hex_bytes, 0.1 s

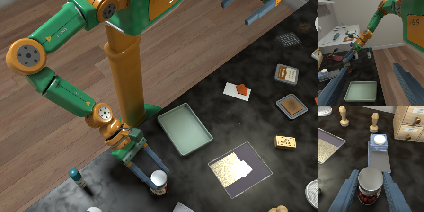R -3 728 236, 63 63 -46, -59 0 -81, 43. L 215 515 633, -78 23 -58, -59 2 80, 80. Camera 843, 0 85 53, 100 0 0

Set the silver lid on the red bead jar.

7F17FE8128008008009D0800800800800800800000
